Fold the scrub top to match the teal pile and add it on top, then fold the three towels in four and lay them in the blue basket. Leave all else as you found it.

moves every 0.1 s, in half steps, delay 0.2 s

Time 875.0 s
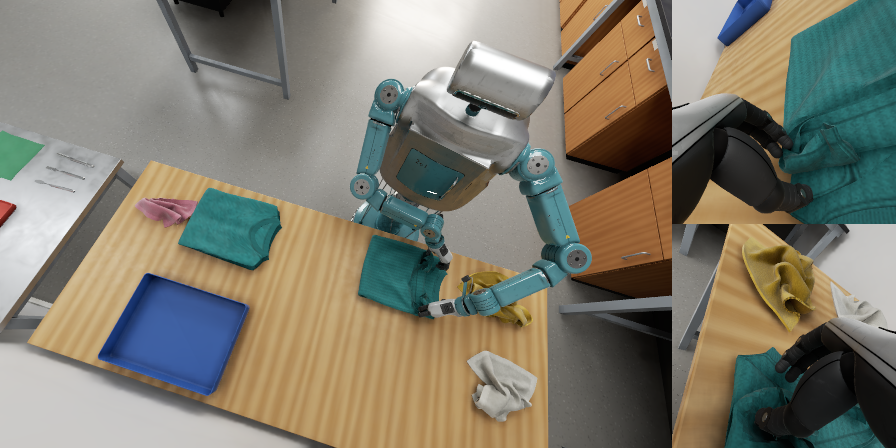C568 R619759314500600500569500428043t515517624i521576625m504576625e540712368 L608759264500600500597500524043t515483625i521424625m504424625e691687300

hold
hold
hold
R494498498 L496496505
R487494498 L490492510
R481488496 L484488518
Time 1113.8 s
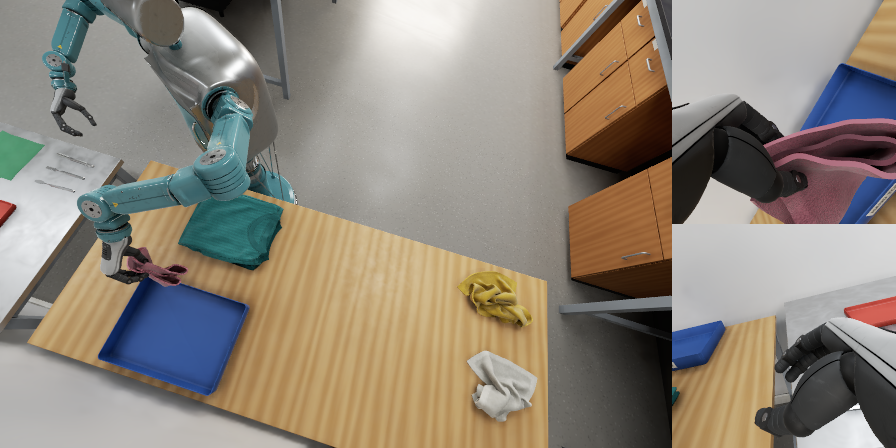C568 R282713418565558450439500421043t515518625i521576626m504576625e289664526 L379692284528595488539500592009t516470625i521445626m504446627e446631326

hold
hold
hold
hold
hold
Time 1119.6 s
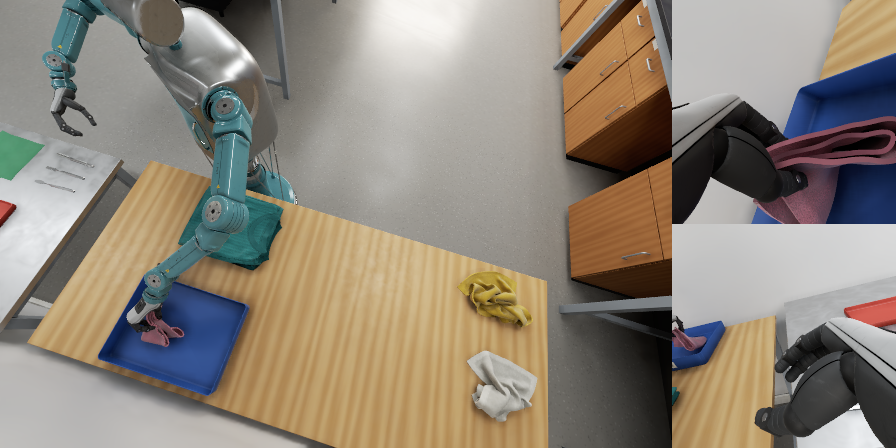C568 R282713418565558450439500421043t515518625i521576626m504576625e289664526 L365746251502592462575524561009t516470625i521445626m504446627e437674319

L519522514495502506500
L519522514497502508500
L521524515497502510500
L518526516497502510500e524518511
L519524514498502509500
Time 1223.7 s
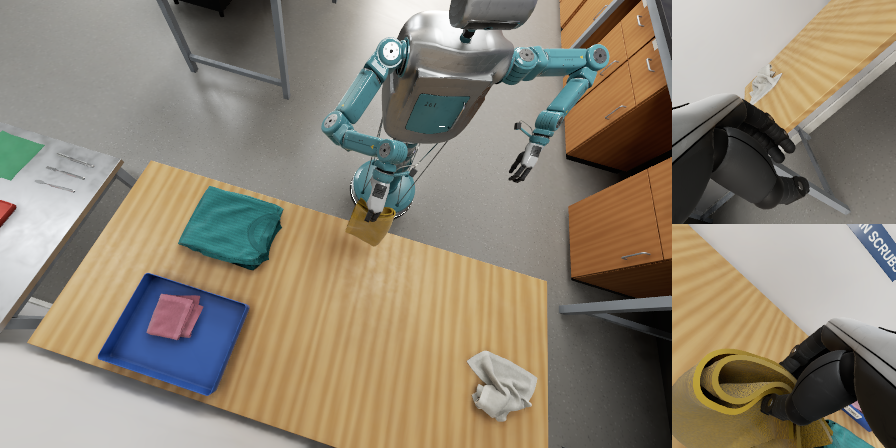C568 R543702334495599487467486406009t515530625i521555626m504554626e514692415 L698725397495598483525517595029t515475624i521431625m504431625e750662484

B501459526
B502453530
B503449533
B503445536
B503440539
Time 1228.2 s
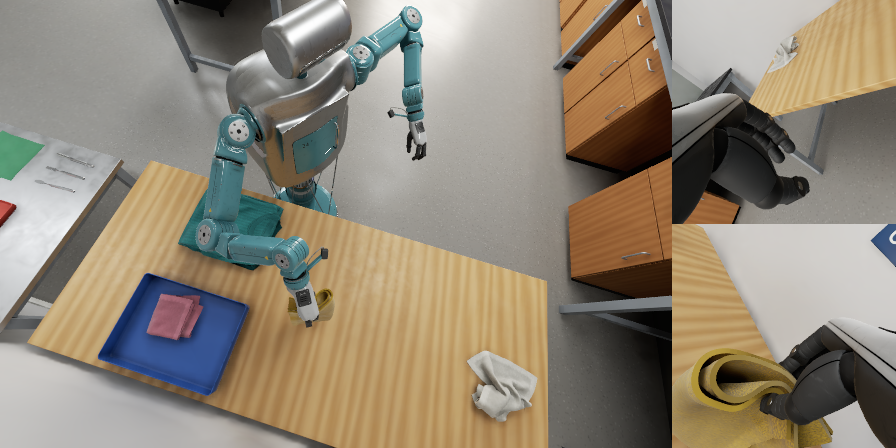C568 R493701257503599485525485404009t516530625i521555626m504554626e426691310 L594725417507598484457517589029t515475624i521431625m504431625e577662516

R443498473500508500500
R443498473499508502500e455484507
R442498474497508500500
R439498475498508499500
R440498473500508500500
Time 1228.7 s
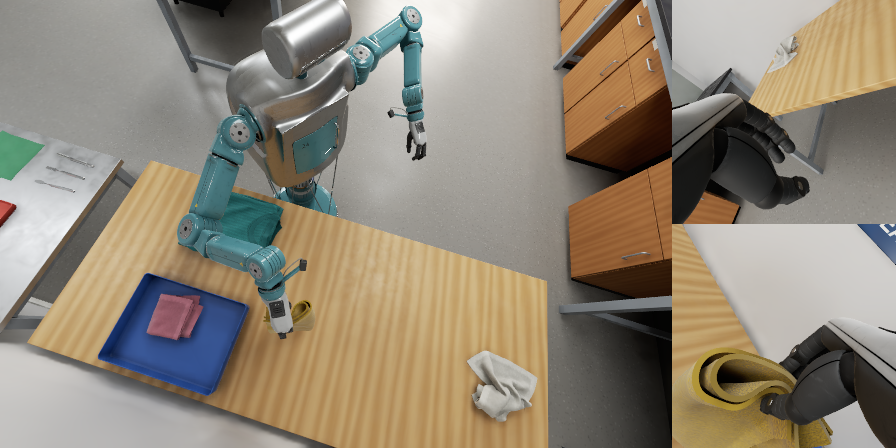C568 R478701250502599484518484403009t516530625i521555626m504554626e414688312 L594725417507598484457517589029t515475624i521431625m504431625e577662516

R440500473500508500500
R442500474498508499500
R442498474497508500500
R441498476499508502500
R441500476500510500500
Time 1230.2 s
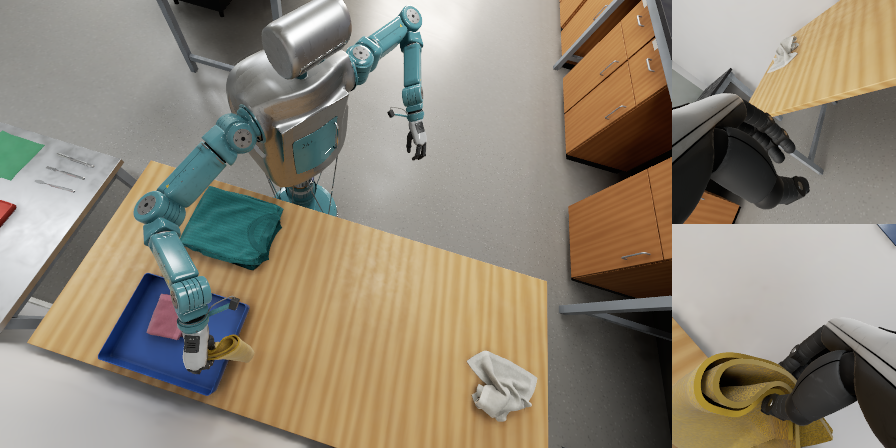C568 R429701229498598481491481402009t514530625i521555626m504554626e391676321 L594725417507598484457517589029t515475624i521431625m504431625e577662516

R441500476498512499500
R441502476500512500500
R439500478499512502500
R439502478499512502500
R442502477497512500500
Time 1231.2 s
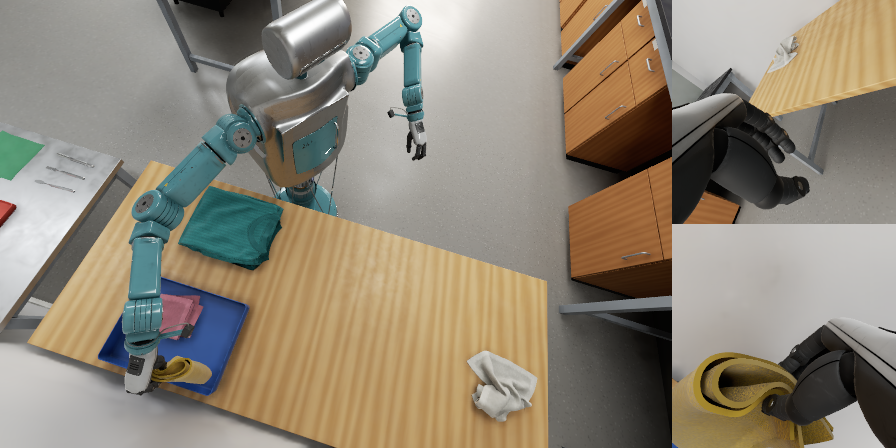C568 R400702218494598480474479406009t514530625i521555626m504554626e391674320 L594725417507598484457517589029t515475624i521431625m504431625e577662516

hold
hold
hold
R502498501
hold
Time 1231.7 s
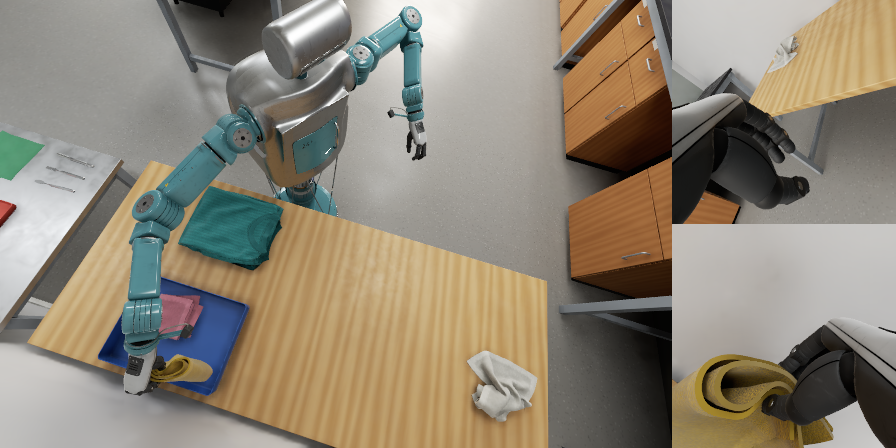C568 R399702218494598480473479406009t514530625i521555626m504554626e391674320 L594725417507598484457517589029t515475624i521431625m504431625e577662516

hold
hold
hold
hold
hold
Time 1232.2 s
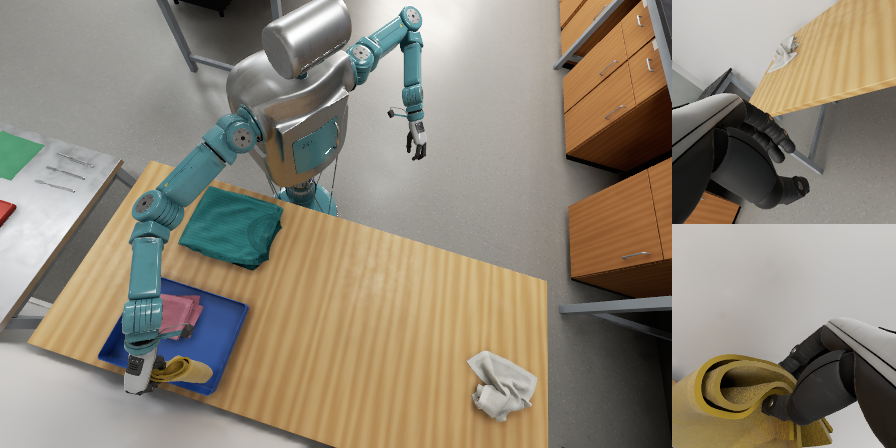C568 R400702218494598480473479406009t514530625i521555626m504554626e391674320 L594725417507598484457517589029t515475624i521431625m504431625e577662516

hold
hold
hold
hold
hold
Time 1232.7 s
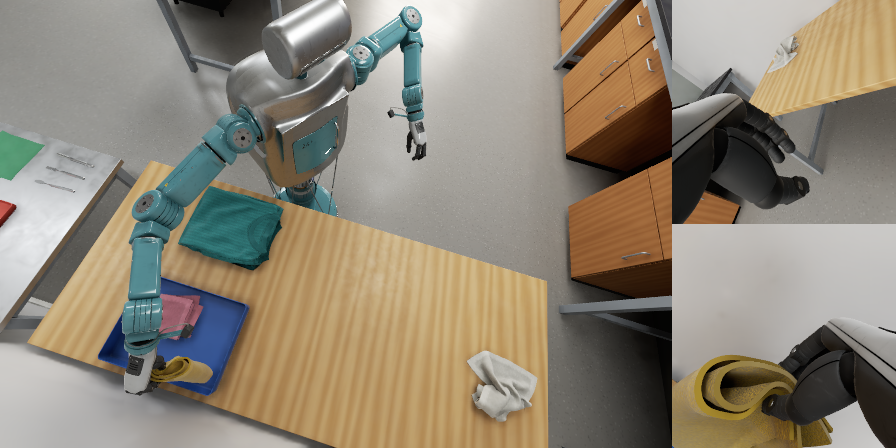C568 R399702218494598480473479406009t514530625i521555626m504554626e391674320 L594725417507598484457517589029t515475624i521431625m504431625e577662516

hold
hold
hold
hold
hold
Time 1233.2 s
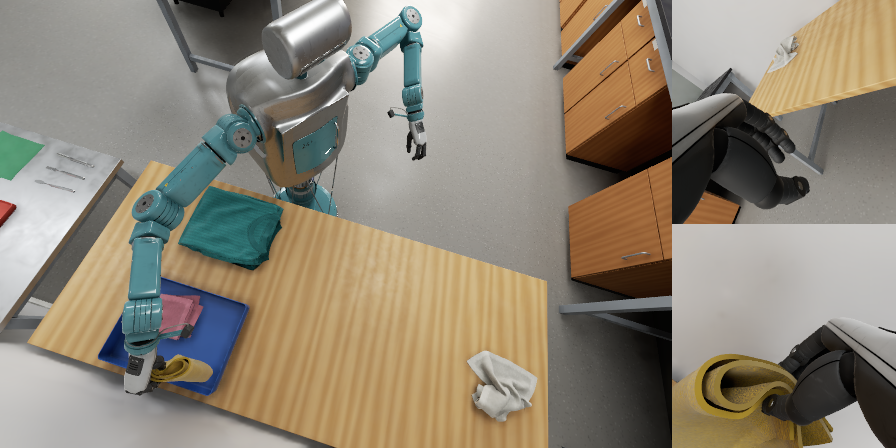C568 R400702218494598480473479406009t514530625i521555626m504554626e391674320 L594725417507598484457517589029t515475624i521431625m504431625e577662516

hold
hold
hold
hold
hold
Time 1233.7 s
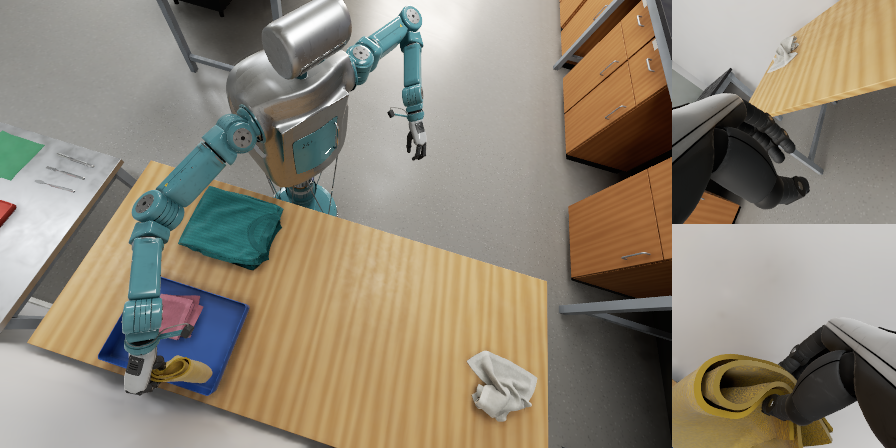C568 R400702218494598480473479406009t514530625i521555626m504554626e391674320 L594725417507598484457517589029t515475624i521431625m504431625e577662516

R497504500
R496512502
R492520501498500499500e490494507
R491524498497500500500e490492507
R490526497
R492528497497500500500
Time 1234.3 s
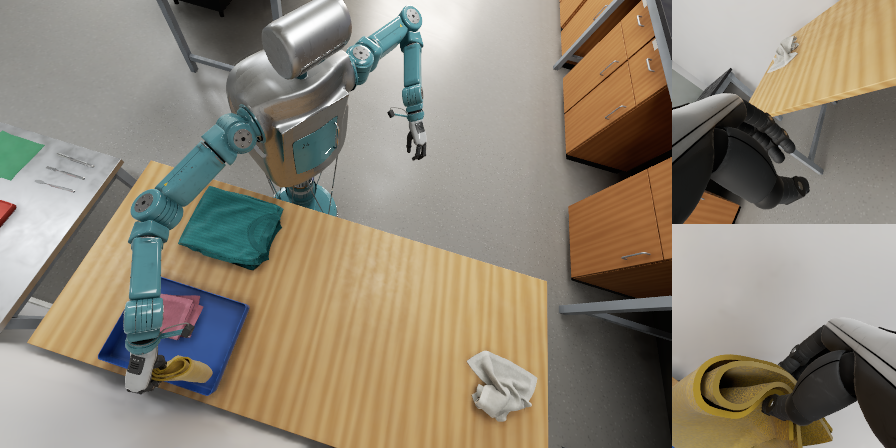C568 R399705218494598479474479406009t514530625i521555626m504554626e390674321 L594725417507598484457517589029t515475624i521431625m504431625e577662516

R492528494
R492526491497500500500
R495524486497500500500
R495522484496500502500
R494518478
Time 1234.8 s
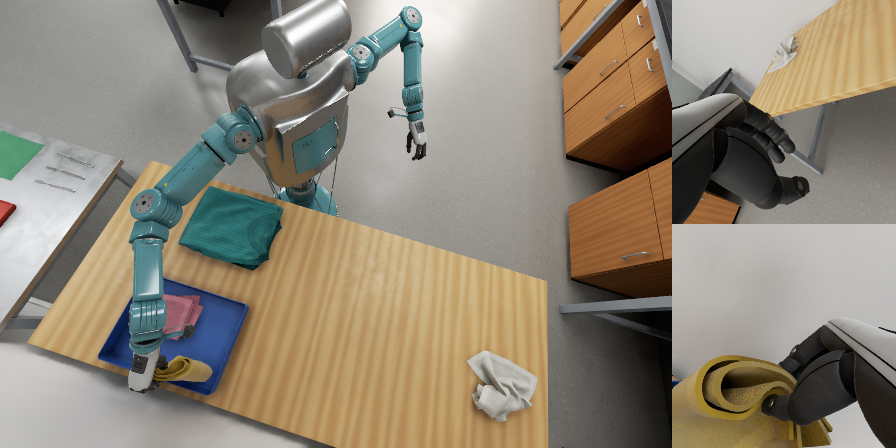C568 R396712217494597477473476407009t514530625i521555626m504554626e389675322 L594725417507598484457517589029t515475624i521431625m504431625e577662516

R492516477496500502500
R495520484494500501500
R496524492493500502500
R499522504490502503500
R505520514490502503500
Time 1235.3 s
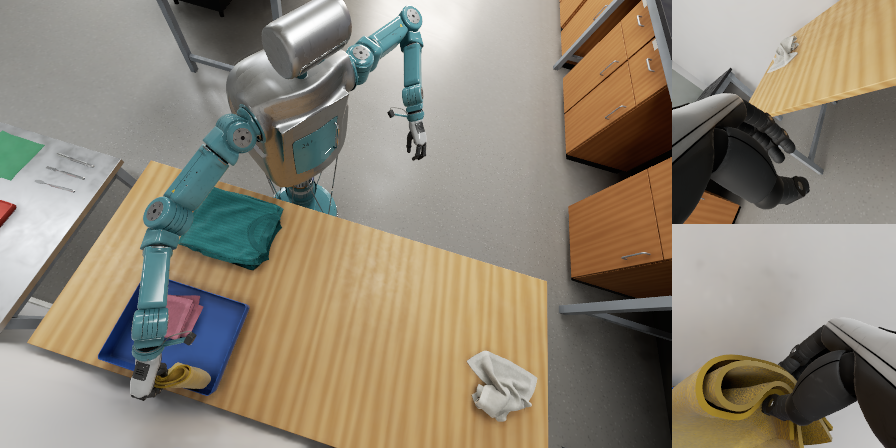C568 R395718211493596474474473407009t514530625i521555626m504554626e395681319 L594725417507598484457517589029t515475624i521431625m504431625e577662516

R506518522490500503500
R508514526490500503500
R509512529492500501500
R509508529492500501500
R509506529493500502500
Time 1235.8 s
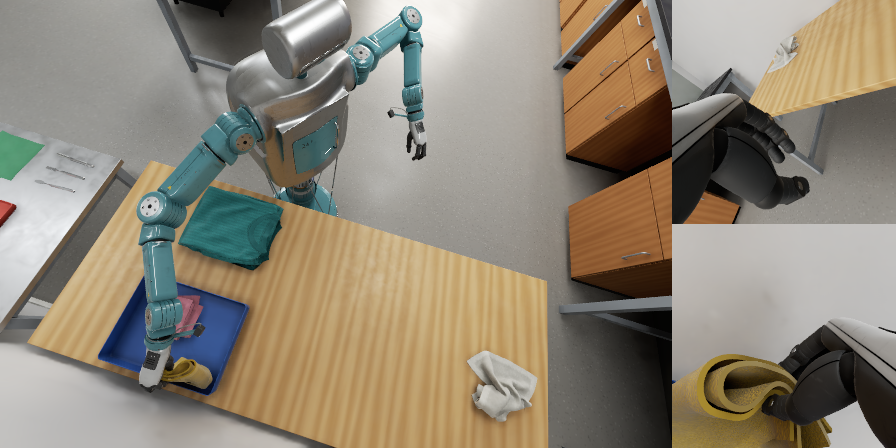C568 R395723215490593466474464410009t514531625i521555626m504555626e388680324 L594725417507598484457517589029t515475624i521431625m504431625e577662516

R510506530494500501500
R510508530494500501500
R506508529493500502500
R506508529493500502500
R507508528494500501500
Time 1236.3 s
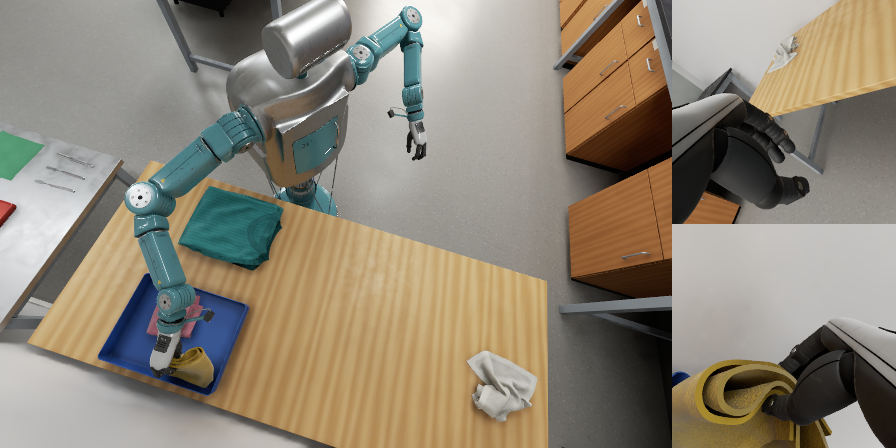C568 R398725223489591459475458413009t514531625i521555626m504555626e382678330 L594725417507598484457517589029t515475624i521431625m504431625e577662516

R507510528496500502500
R507512525
R507514525497500500500
R507514525
R507516525
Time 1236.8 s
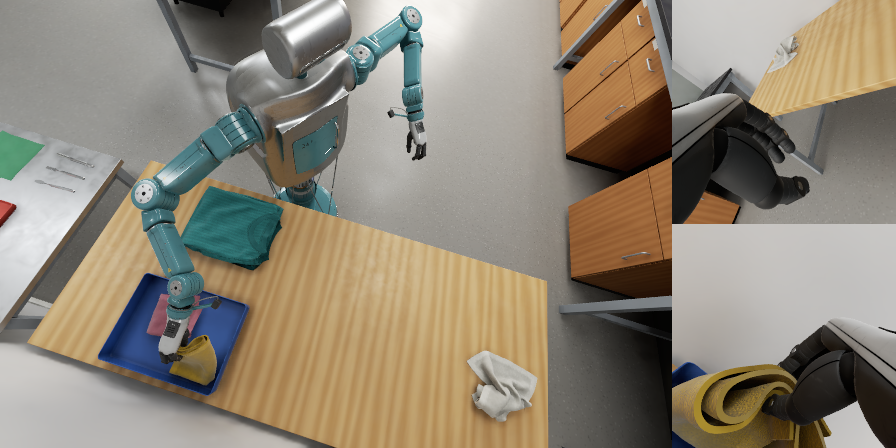C568 R400727230487589455476453415009t514531625i521555626m504555626e379686337 L594725417507598484457517589029t515475624i521431625m504431625e577662516

R508516523499500502500e495512516
R506514519e495508514
R504510515
R502504507498500499500
hold
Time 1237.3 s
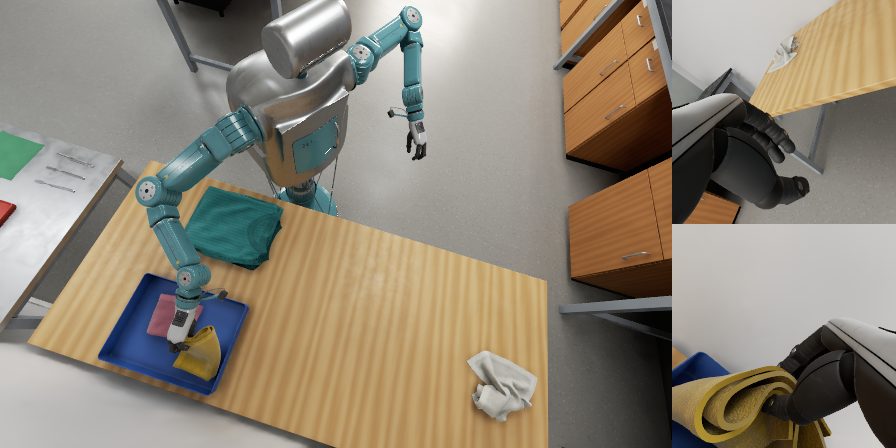C568 R401731236486588454476452416009t514531625i521555626m504555627e377691342 L594725417507598484457517589029t515475624i521431625m504431625e577662516

hold
hold
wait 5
R501504506
R503508510502500501500
R504514515503500500500
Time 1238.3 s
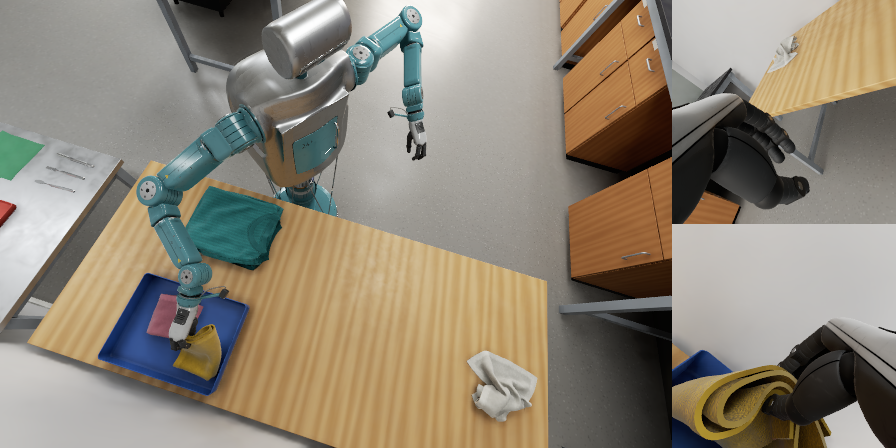C568 R402732237487587453476451416009t514531625i521555626m504555627e377692343 L594725417507598484457517589029t515475624i521431625m504431625e577662516

R506516519503500500500
R506518522503500500500
R506520522503500500500
R507520520504500498500
R506520519
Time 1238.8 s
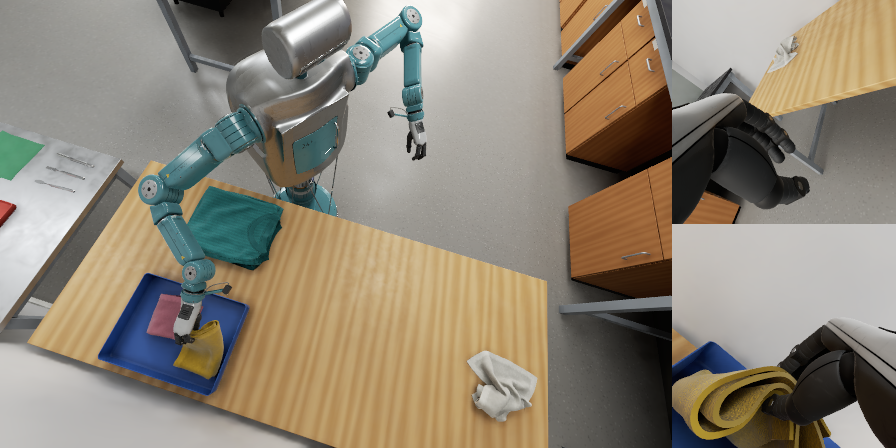C568 R403735241487588455476453415009t514531625i521555626m504555626e377694346 L594725417507598484457517589029t515475624i521431625m504431625e577662516

R506522519504500498500
R506522519e497500508
R506522519506500499500e497500508
R504522518508500499500e498502506
R505522516507500498500e499504504
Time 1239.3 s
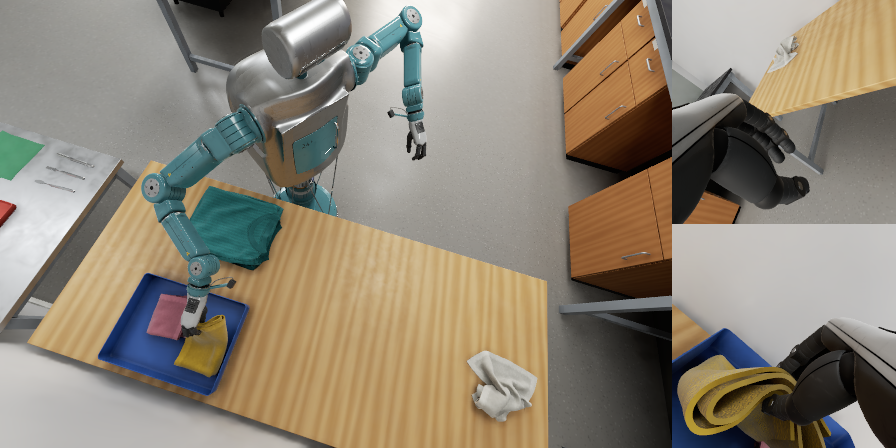C568 R405741247488590458475456414009t514531625i521555626m504555626e376696349 L594725417507598484457517589029t515475624i521431625m504431625e577662516

R505522516506500499500
R504522515507500498500
R504524515507500498500
R504524515507500498500
R505524514507500498500
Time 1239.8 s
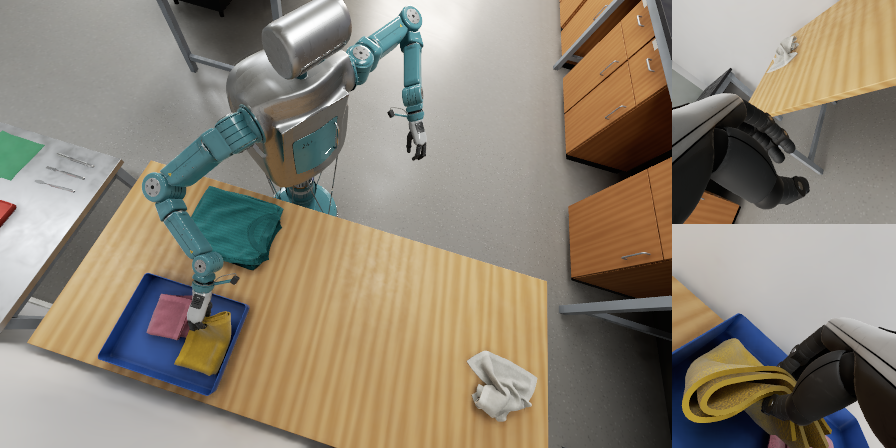C568 R406747252490593464474462411009t514530625i521555626m504555626e376697350 L594725417507598484457517589029t515475624i521431625m504431625e577662516

R505524514508500499500
R505524514508500499500
R503524512508500499500
R503526512508500496500
R502522511507500498500
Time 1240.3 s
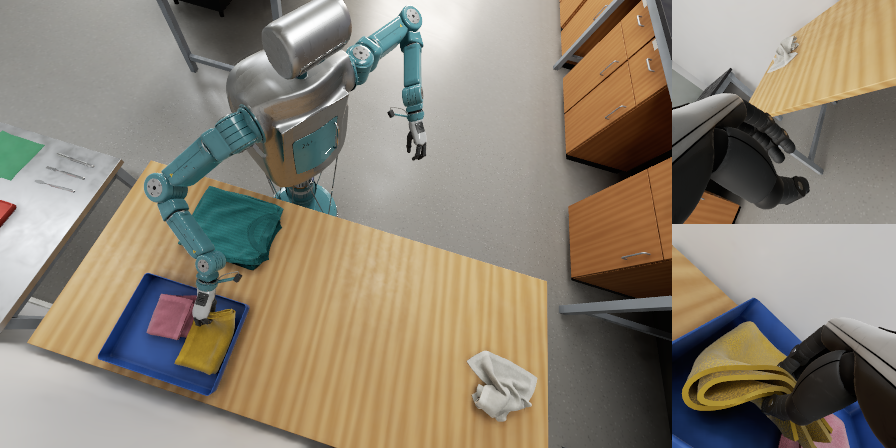C568 R407754256491595470474469409009t514530625i521555626m504554626e377698351 L594725417507598484457517589029t515475624i521431625m504431625e577662516

R500514507506500499500
R500508503e499494494
hold
hold
hold
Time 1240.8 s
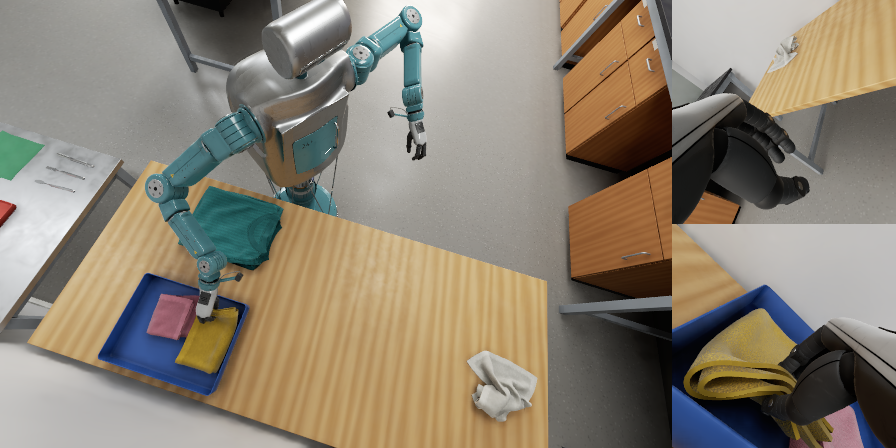C568 R408759258493597475473474407009t514530625i521555626m504554626e377699351 L594725417507598484457517589029t515475624i521431625m504431625e577662516

hold
Rt501503499i500501500m500501499
R502502501503500500500t501499499i500508500m500508500
R502502501504500498500t501496499i500513500m500514500
R500502500t501495499i500512499m500513499
R499502502503500500500t500495499m500509499
R499504502503500500500t500498500i500503500m500503500
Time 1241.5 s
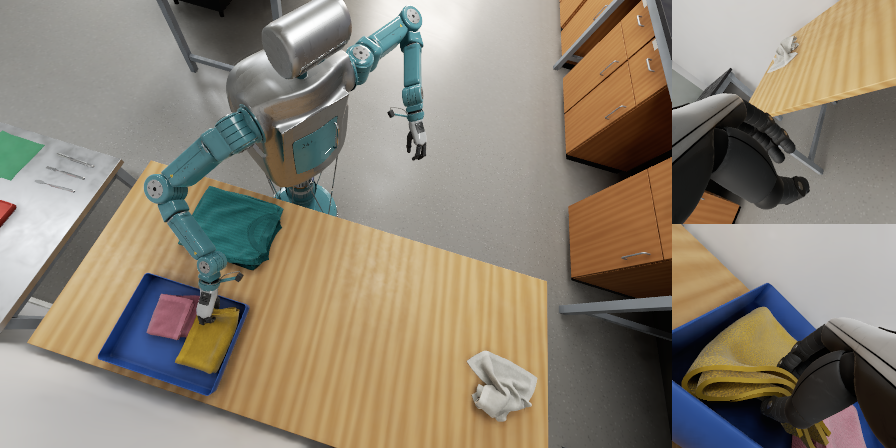C568 R408759258493597477473476407021t515528625i521564626m504564626e377698350 L594725417507598484457517589029t515475624i521431625m504431625e577662516

R500502500
hold
hold
hold
R501496506504500498500
R503492510510500497500
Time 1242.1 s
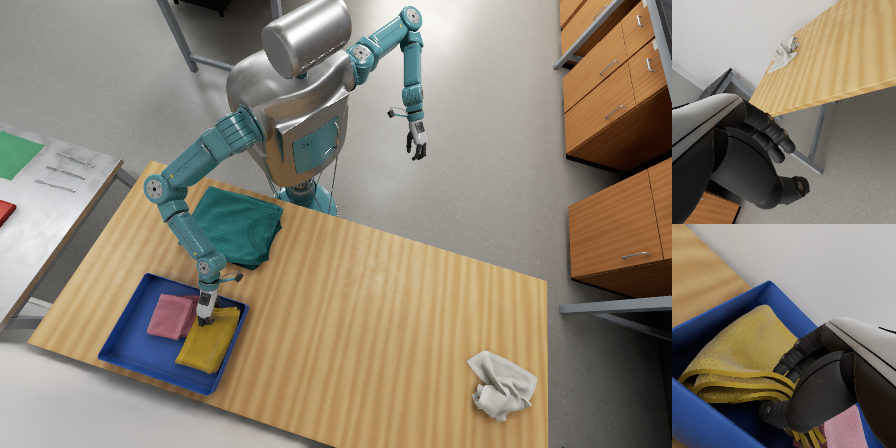C568 R408760259494597478473477406029t515525625i521569625m504569626e377698350 L594725417507598484457517589029t515475624i521431625m504431625e577662516

R504484515512500497500
R505476516512500497500
R505472516512500497500
R503468512511500498500
R502468507510500497500
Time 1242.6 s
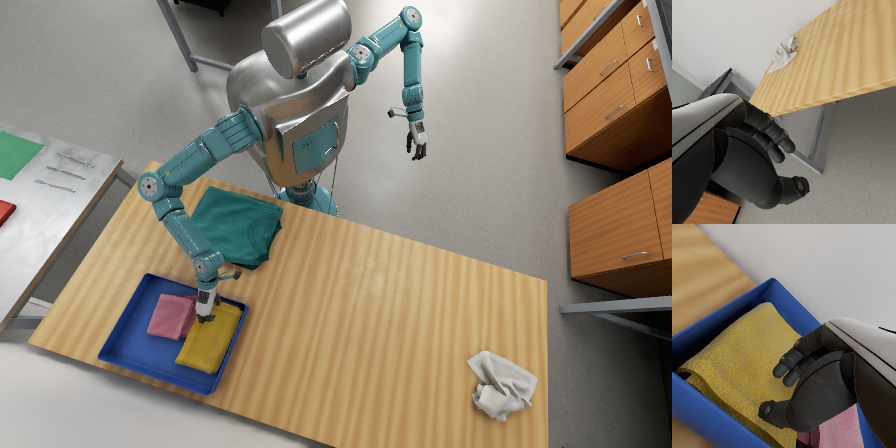C568 R409756262496599487473486405029t515525625i521569625m504569626e375694350 L594725417507598484457517589029t515475624i521431625m504431625e577662516

R504468505507500498500
R502466507506496499500e493482500
R502466507504494501500e492482501
R505468504503494500500e493486502
R506468502503494500500
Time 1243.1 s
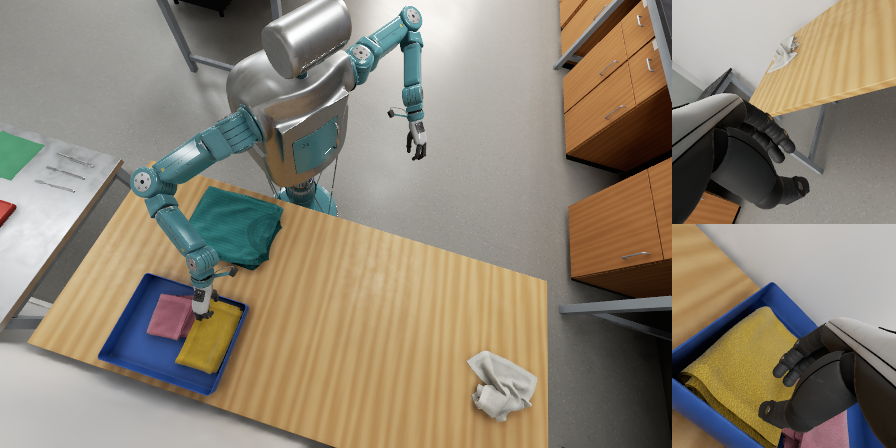C568 R410747265498600494474493404029t515525625i521569625m504569626e373689349 L594725417507598484457517589029t515475624i521431625m504431625e577662516

R508466503503494500500
R508468506503494500500
R508468506501494498500
R509468504501492498500
R511470506500490500500
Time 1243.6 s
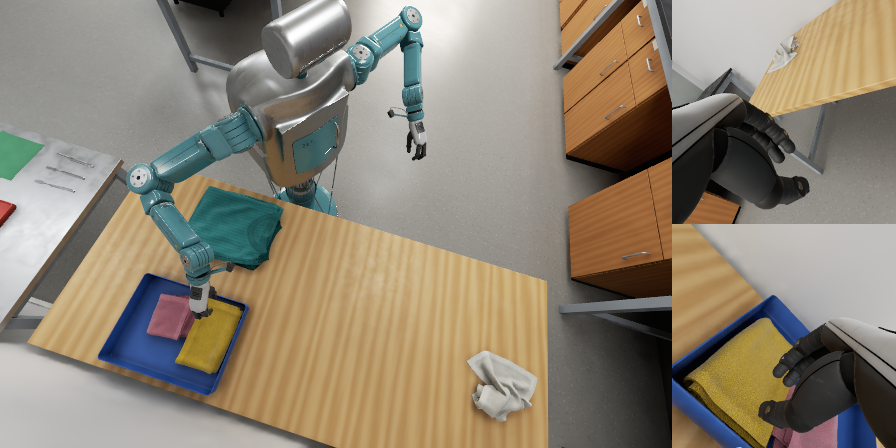C568 R412738266499600496480496402029t515525625i521569625m504569626e372687350 L594725417507598484457517589029t515475624i521431625m504431625e577662516

R515470506499488502500
R517472508497488500500
R517472508497488500500
R518474509497488500500
R520474507497488500500
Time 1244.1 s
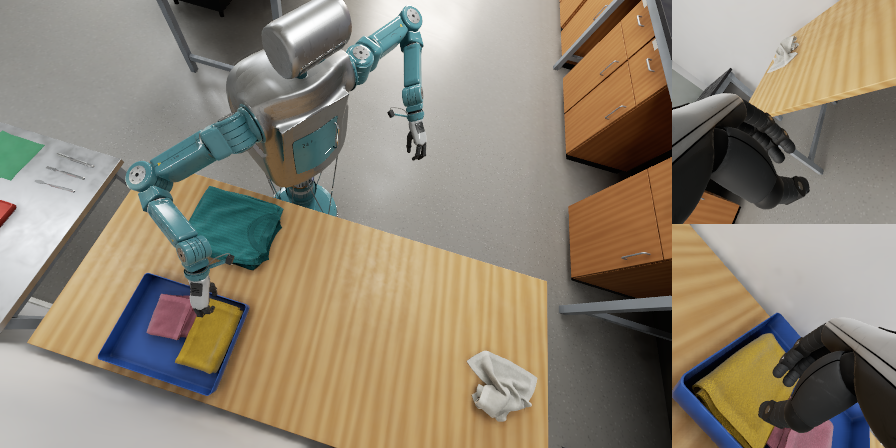C568 R416730268499600494490494401029t515525625i521569625m504569626e371686351 L594725417507598484457517589029t515475624i521431625m504431625e577662516

R517480508500492500500
R514486505500494500500
hold
hold
R500500500
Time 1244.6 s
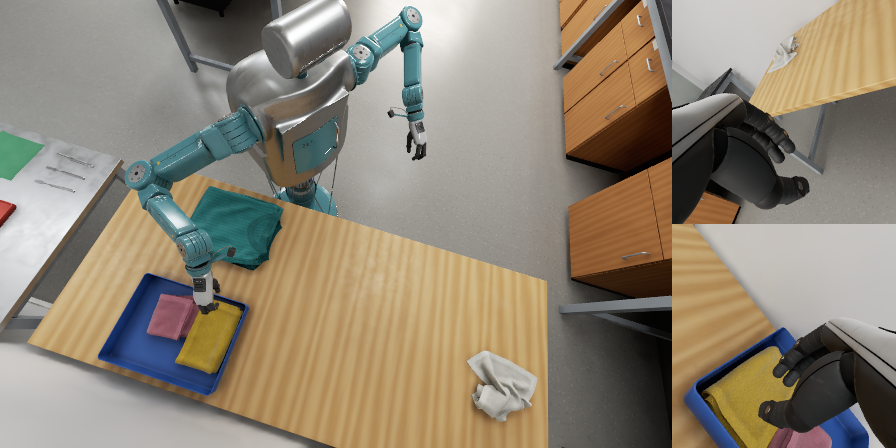C568 R420724269500600493498493400029t515525625i521569625m504569626e371686351 L594725417507598484457517589029t515475624i521431625m504431625e577662516

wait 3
R503504500
R507508500501498498500
R509510502504498498500e505510496
R513514502504498498500e510522497
R519518502505496496500e514528495
R524520501505494496500e516528492
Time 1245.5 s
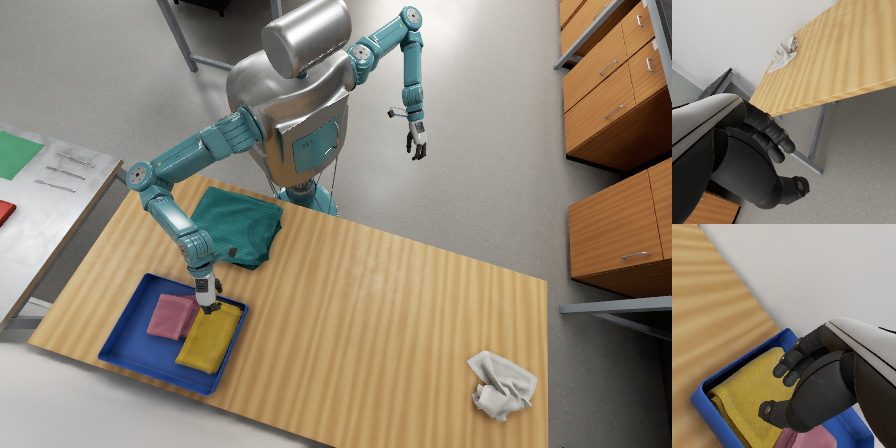C568 R421726270501600495499495400029t515525625i521569625m504569626e371686351 L594725417507598484457517589029t515475624i521431625m504431625e577662516

R530522503505494496500e518528489
R539524501506492495500e522532487
R546524502506490495500e528536483
R554522501508486496500e533536479
R564520500508484496500e539536474
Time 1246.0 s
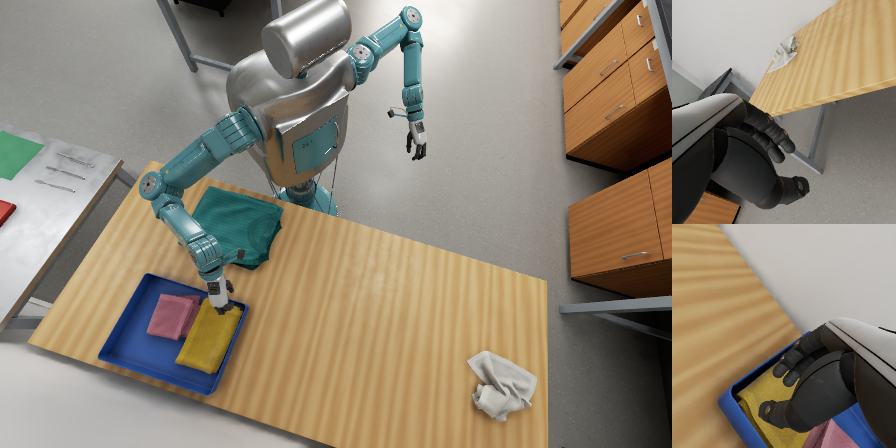C568 R430732270505600500505500400029t515525625i521569625m504569626e376694348 L594725417507598484457517589029t515475624i521431625m504431625e577662516

R573516502505482496500e543534472
R580512502504480495500e547534470
R588506503504478495500e551530465
R598504506504476495500e557526463
R607502510504474495500e564524460
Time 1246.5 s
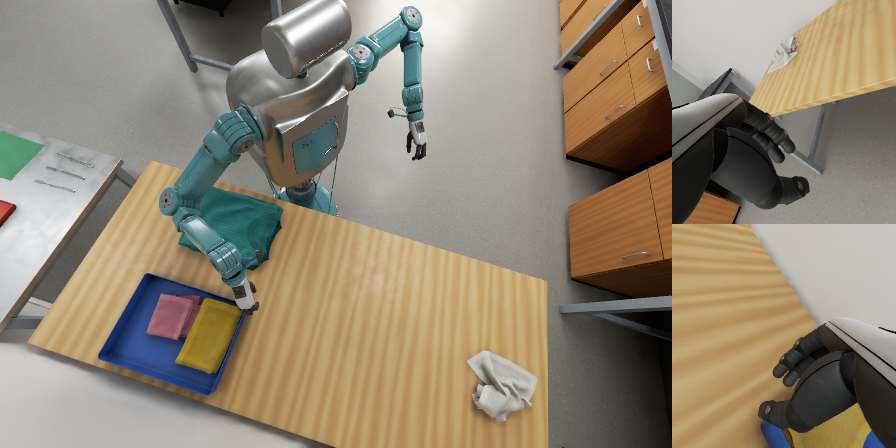C568 R449737271507599507522505403029t515525625i521569625m504569626e387704341 L594725417507598484457517589029t515475624i521431625m504431625e577662516

R615498516502474494500
R620492519501472496500
R623484522498472496500e574506458
R631484532499472494500e577500460
R638486545500472493500e581498465
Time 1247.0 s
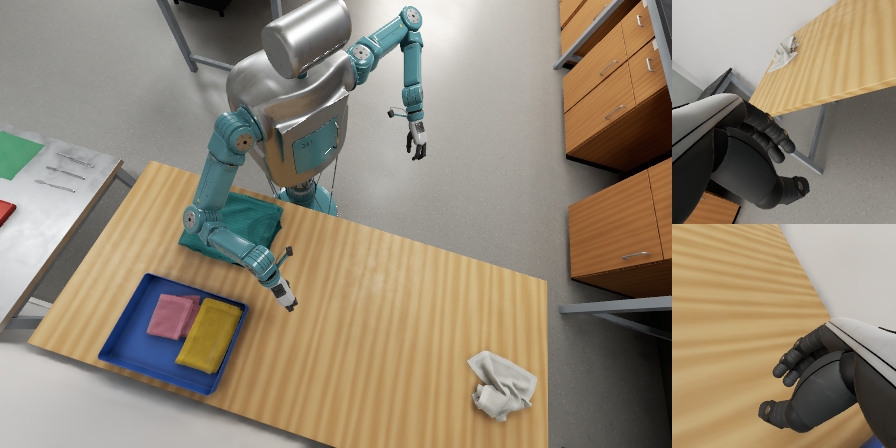C568 R480736275508599511545506411029t515525625i521569625m504569626e405709330 L594725417507598484457517589029t515475624i521431625m504431625e577662516

R637484554499474494500e583494469
R629480558496476495500e581488471
R617476557495476496500e576482474
R604476555492476497500e569478477
R591476552491478498500e563474479
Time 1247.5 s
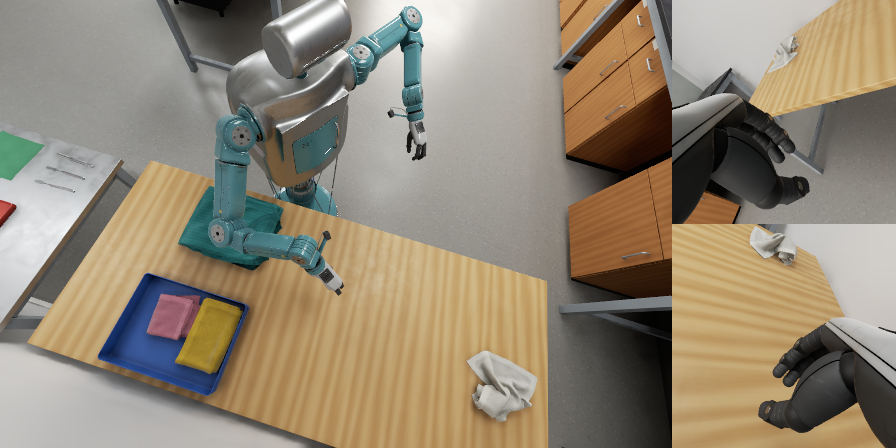C568 R516731288508599511566503425029t515525625i521569625m504569626e427708320 L594725417508598484457517589029t515475624i521431625m504431625e577662516

R576476549490480500500e558472483
R563476542489484502500e551470485
R551482535489486502500e544472488
R541484528490488503500e536476492
R532486524492490501500e529480494
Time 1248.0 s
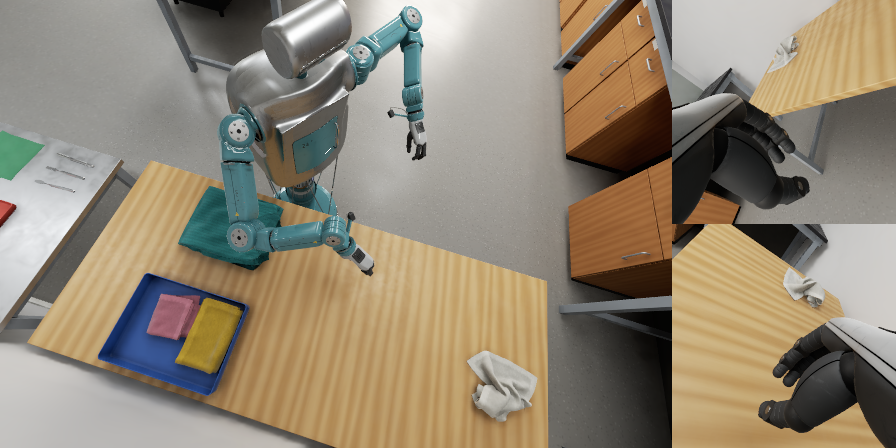C568 R537725300506600503579497438029t515525625i521569625m504569626e444700314 L594725417507598484457517589029t515475624i521431625m504431625e577662516

R522490517494494501500e518484496
R513496510497496500500e512490497
R506498505e506494499
hold
hold
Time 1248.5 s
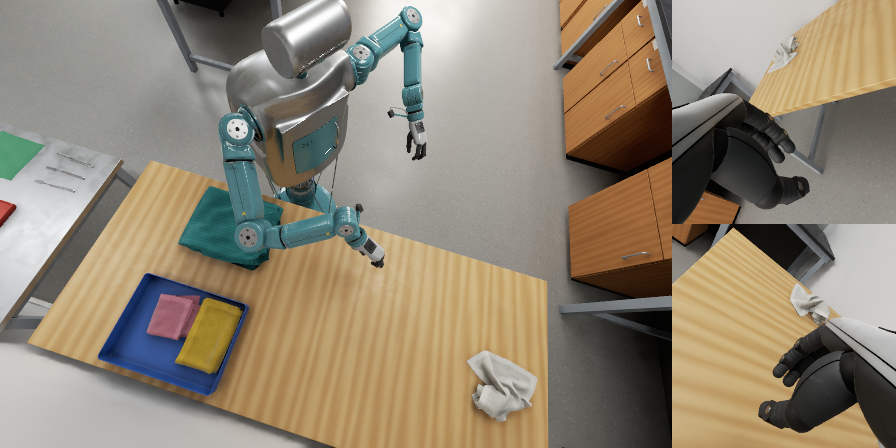C568 R544722305504600497583495444029t515525625i521569625m504569626e451695313 L594725417507598484457517589029t515475624i521431625m504431625e577662516

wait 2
B500501500
B501504498
B502507497
B502510495
B503514494
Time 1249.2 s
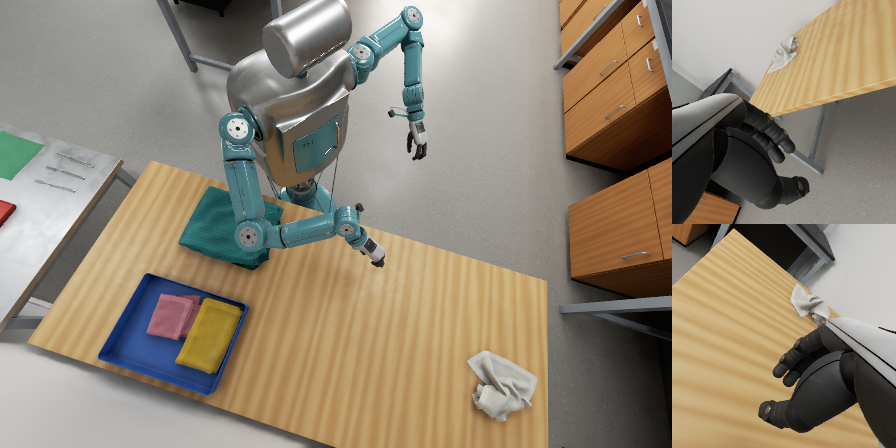C568 R544722305504600498583495444029t515525625i521569625m504569626e452695313 L595725417508598484458517589029t515475624i521431625m504431625e577662516

B504518492
B505522491
B505525489
B506528488
B507531487
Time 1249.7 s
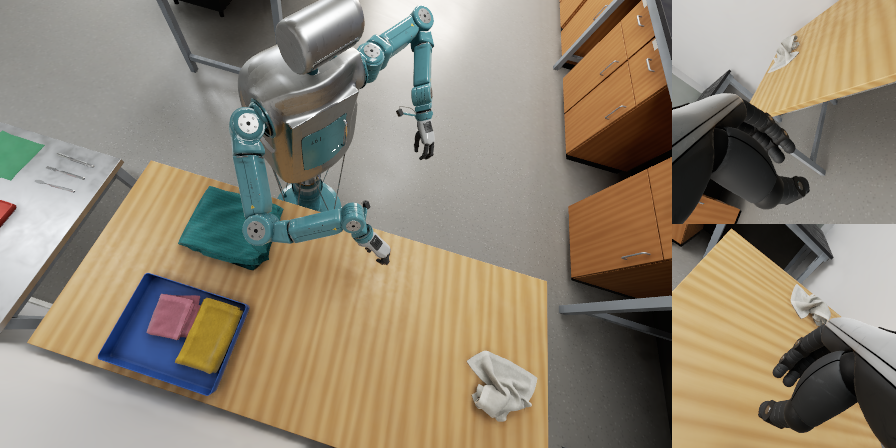C568 R550722308504600497581495441029t515525625i521569625m504569626e457695318 L604725418507598484460517590029t515475624i521431625m504431625e588662517

B508534485
B509537483
B510540482
B510543481
B511546480
